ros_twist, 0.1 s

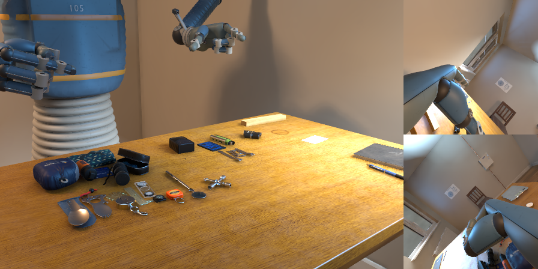R 730 -250 272, 44 87 -22, 89 -46 -3, 0, tips 54 84 138, 31 82 200, 10 71 128, -19 65 123. L 521 386 303, 81 -55 -23, -59 -79 -19, 110, tips 26 18 196, 27 -167 197, 11 -70 120, -18 -65 106. Camera 1683 -557 404, -76 57 -29, 60 80 1

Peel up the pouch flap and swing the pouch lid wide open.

right_twist: {linear: {x: 0.000, y: 0.000, z: 0.000}, angular: {x: 0.00, y: 0.00, z: 0.00}}
right_gripper: {position: 0.000}
right_thumb: {thumb_x: -0.012, thumb_y: 0.033, thumb_z: -0.041}
right_index: {index_x: 0.001, index_y: -0.032, index_z: -0.011}
right_middle: {middle_x: -0.003, middle_y: -0.003, middle_z: -0.015}
right_ring: {ring_x: 0.003, ring_y: -0.002, ring_z: -0.010}
left_twist: {linear: {x: 0.000, y: 0.000, z: 0.000}, angular: {x: 0.00, y: 0.00, z: 0.00}}
left_gripper: {position: 0.110}
left_thumb: {thumb_x: 0.000, thumb_y: 0.000, thumb_z: 0.000}
left_index: {index_x: 0.000, index_y: 0.000, index_z: 0.000}
left_middle: {middle_x: 0.000, middle_y: 0.000, middle_z: 0.000}
left_ring: {ring_x: 0.000, ring_y: 0.000, ring_z: 0.000}
